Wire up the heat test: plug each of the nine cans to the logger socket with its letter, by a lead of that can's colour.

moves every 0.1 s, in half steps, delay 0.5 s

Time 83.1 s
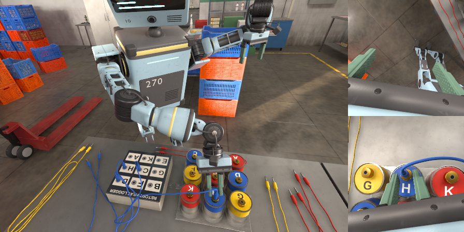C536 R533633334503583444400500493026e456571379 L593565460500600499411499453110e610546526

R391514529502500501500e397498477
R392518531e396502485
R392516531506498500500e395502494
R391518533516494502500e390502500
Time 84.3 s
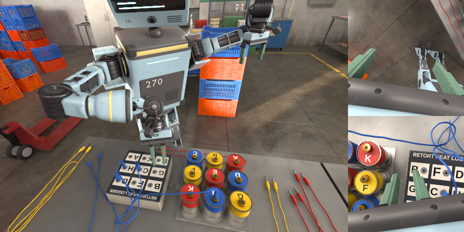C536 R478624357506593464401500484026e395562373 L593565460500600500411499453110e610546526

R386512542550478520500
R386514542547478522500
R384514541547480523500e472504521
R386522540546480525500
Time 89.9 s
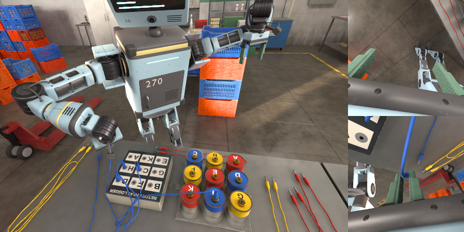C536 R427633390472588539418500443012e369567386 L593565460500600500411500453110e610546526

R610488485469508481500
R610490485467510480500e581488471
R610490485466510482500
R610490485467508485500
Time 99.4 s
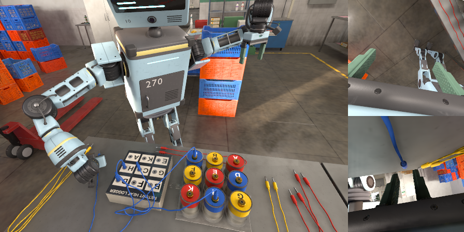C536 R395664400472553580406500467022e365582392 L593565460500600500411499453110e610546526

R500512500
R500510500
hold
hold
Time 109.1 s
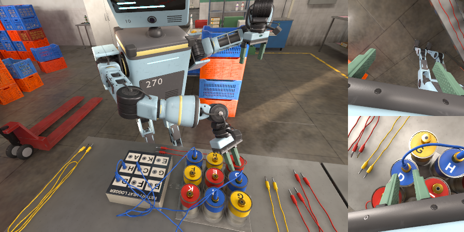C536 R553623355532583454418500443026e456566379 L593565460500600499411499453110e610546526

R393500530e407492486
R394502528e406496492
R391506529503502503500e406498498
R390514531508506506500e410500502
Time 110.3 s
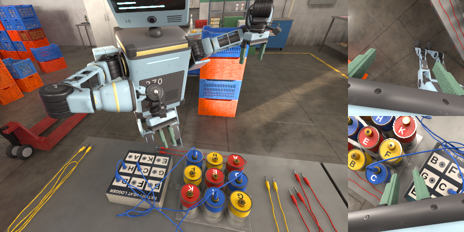C536 R488619374523589462414500449026e399562372 L593565460500600499411499453110e610546526

R392526538536520513500
R393524539536520513500
R393524539537518511500
R396530537537518509500
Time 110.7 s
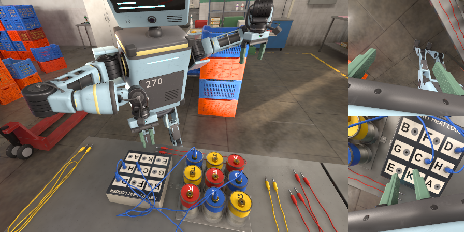C536 R464625382507598484408500462026e382563378 L593565460500600499411499453110e610546526

R399534536536518508500
R403540536536518508500
R406544535534518505500
R407546533533518503500
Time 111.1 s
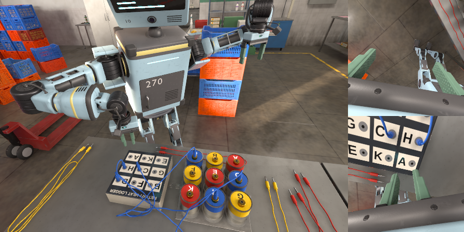C536 R441630390497599510403500476026e363566391 L593565460500600500411499453110e610546526

R407546533533518503500
R408546534533518503500
R408546534534518501500
R409546532533516498500
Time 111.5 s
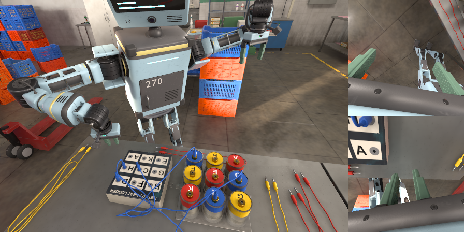C536 R420638398495593537401499489026e350567405 L593565460500600500411499453110e610546526

R409544532533516498500
R411542533533518498500
R416542531531516498500
R430534523525512497500
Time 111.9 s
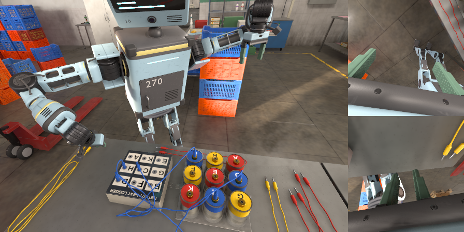C536 R400648405501580559400499503026e344567415 L593565460500600500411499453110e610546526

R450524516519508497500
R473512508510506497500
hold
hold
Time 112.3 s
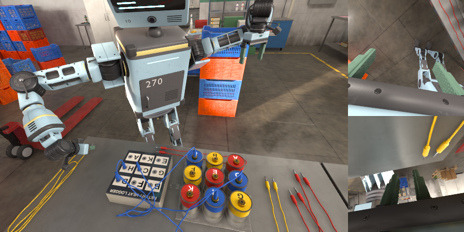C536 R381657411512563577401499516026e345568414 L593565460500600500411499453110e610546526

hold
R504516512497496501496
R505530524496494500500
R506528528
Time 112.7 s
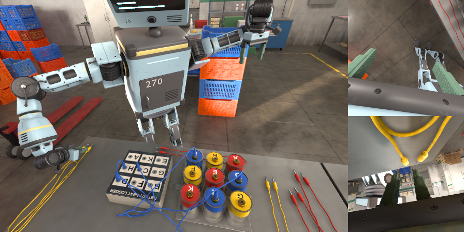C536 R372662414518553583402499522026e346570412 L593565460500600500411499453110e610546526

R505520524
R502514516
R501512507
R500512500
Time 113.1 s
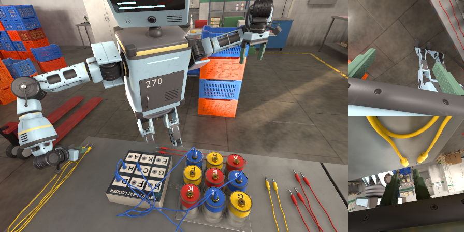C536 R372664416516554582402499520022e346570412 L593565460500600500411499453110e610546526

R501510498
hold
R500502500
hold
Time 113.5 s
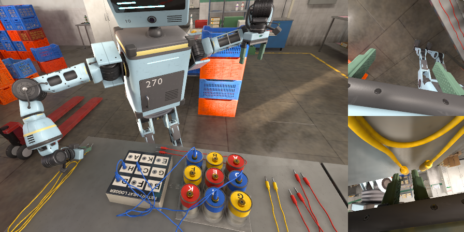C536 R373668420516555582402499519022e347571411 L593565460500600500411499453110e610546526

hold
R500500500500498500478
hold
R500498500500500500500
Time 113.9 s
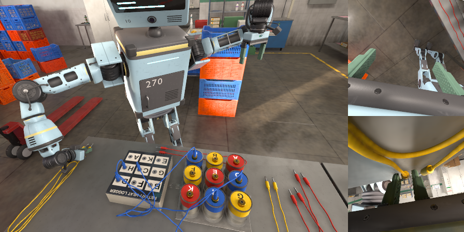C536 R373670420516555582402499519022e347572410 L593565460500600500411499453110e610546526

hold
R507484494496502500500
R521458485489502500500
R537436474481502503500
R553428461474504506500
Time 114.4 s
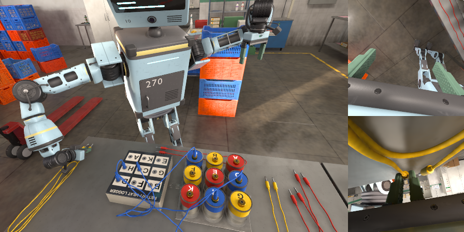C536 R373670420515555582402499519012e347572410 L593565460500600500411499453110e610546526

R562428454469506507500e475476555
R565430451467506506500e481486546
R566434449465506507500e490494530
R567432447465506507500
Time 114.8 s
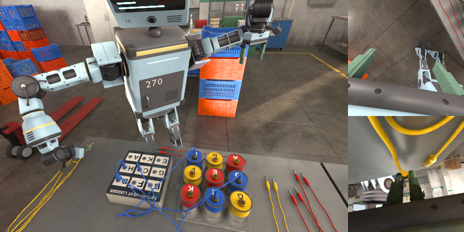C536 R377662417515562577402500520012e344567416 L593565460500600500411499453110e610546526

R570436446464508509500
R574442442461508510500
R577450439461506512500
R580454436459506511500
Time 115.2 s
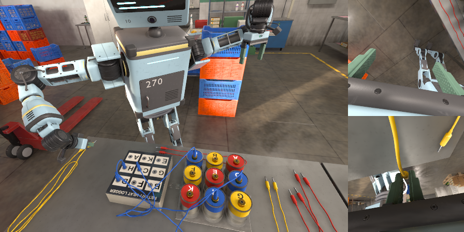C536 R391646407514580559403500524012e340563426 L593565460500600499411499453110e610546526

R581458434458508513500
R581460434458508513500
R583464435457508515500
R584468433455508516500e571504401
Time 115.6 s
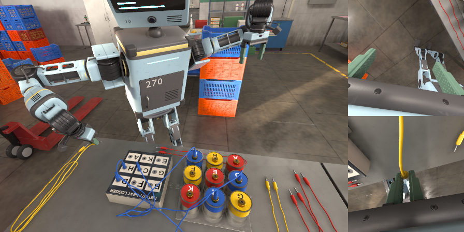C536 R406633395509594533404500528012e341563422 L593565460500600500411499453110e611546526

R585478429455508516500
R586486427454508518500
R584498431456508519500
R584510433456508519500
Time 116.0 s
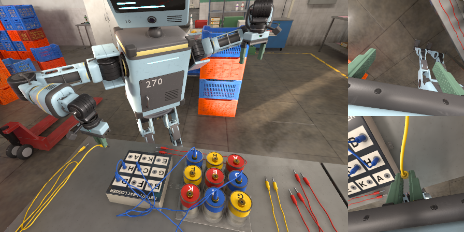C536 R424625381500600501406500534012e350565405 L593565460500600500411500453110e610546526

R569536442461506516500
R548568461473504513500
R524580478484502508500e552536484
R507572492e526528495
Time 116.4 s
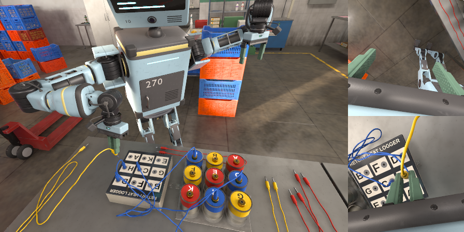C536 R442621365486594468408500539012e372567384 L593565460500600500411500453110e611546526

R498550499
hold
hold
R500500500
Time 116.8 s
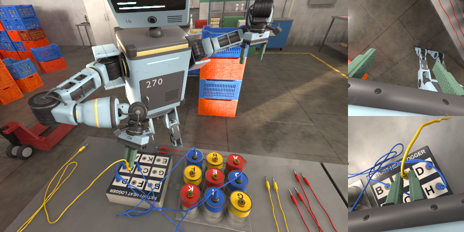C536 R454633356476583450410500543012e391574375 L593565460500600500411499453110e610546526

hold
hold
hold
R500506500
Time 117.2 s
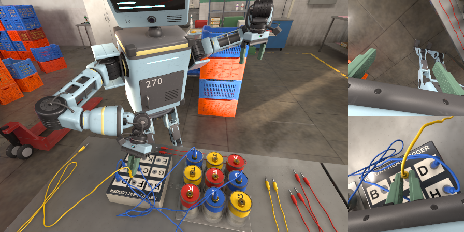C536 R454639356476583449410500543012e391576375 L593565460500600500411499453110e610546526

R502516501502500501500
R502520501
R500516500
R500512500
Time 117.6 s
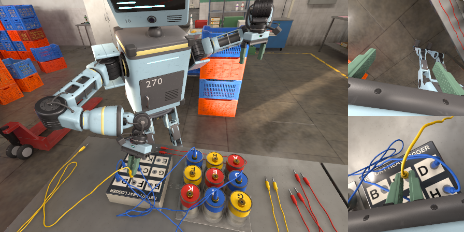C536 R454639356476583449410500543012e392576375 L593565460500600500411499453110e610546526

R500512500
R500508500
hold
hold
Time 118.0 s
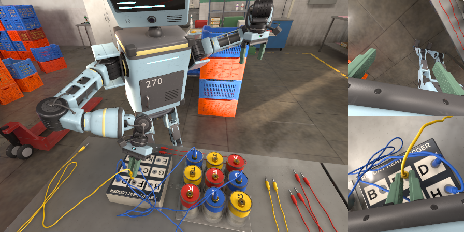C536 R454643356476583450410500543012e392578375 L593565460500600500411499453110e610546526

R500502500
R500504500
R500508500
R500510500
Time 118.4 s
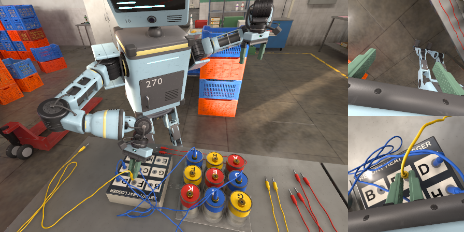C536 R454644356476583450410500543012e392579375 L593565460500600500411499453110e610546526

R500512500
R499512502
R500514500
R498516499
R498516499
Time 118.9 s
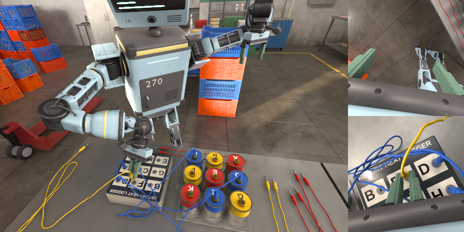C536 R454645356476583450410500543012e393579375 L593565460500600500411499453110e610546526

R498516499
R498518499
R498522499
R498524499
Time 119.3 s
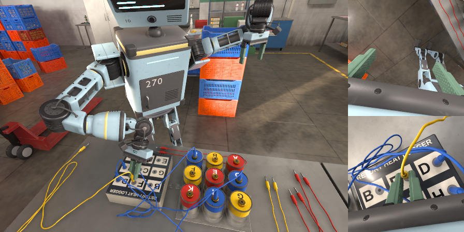C536 R454647356476583449410500543012e393580376 L593565460500600500411499453110e610546526

R498522499
R498520499
R498520499502500501500
R498520499
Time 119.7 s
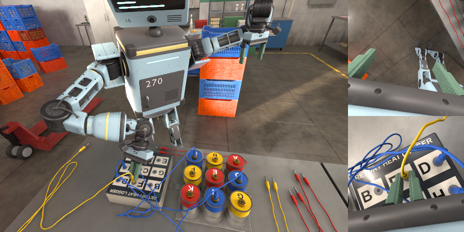C536 R454648356476582449410500543012e393581376 L593565460500600500411499453110e610546526

R498520499
R498522499
hold
hold
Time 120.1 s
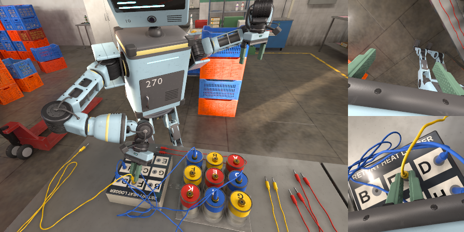C536 R454650356476582449410500543012e394582376 L593565460500600500411499453110e610546526

R498516499
R498508499
R498506499
R498506499503500499514
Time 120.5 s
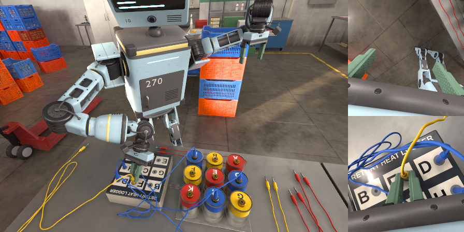C536 R454650356475582448410500543012e394583376 L593565460500600500411499453110e610546526

hold
hold
hold
R503494503
R511472522
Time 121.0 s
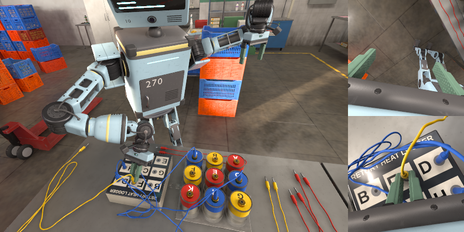C536 R454651356475582449410500543012e394583376 L593565460500600500411499453110e610546526

R518444540501500498500
R515422547503500497500
R501416546511500494500e486460497
R467438545529500486500
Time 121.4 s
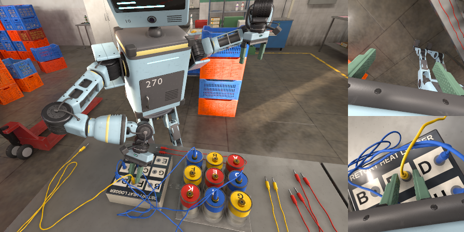C536 R454651356476583449410499543026e394583376 L593565460500600499411499453110e610546526

R434466544547500480500
R418488547554500474500
R417498550556500473500
R419504551556498475500
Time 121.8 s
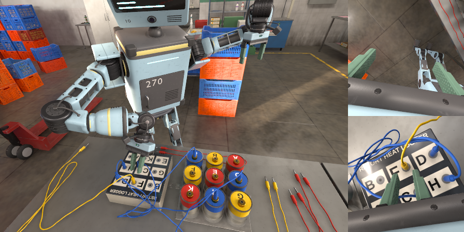C536 R457638364477584451409500542026e393577375 L593565460500600500411499453110e610546526

R419504549556498475500
R419506549556500473500
R418510548556500473500
R417518550556500475500
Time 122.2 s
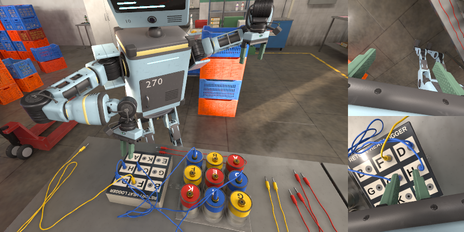C536 R443631374492598482409500542026e367571388 L593565460500600499411499454110e610546526

R417526550556500475500
R417530550556498475500
R416532548556498475500
R414532547550498479500
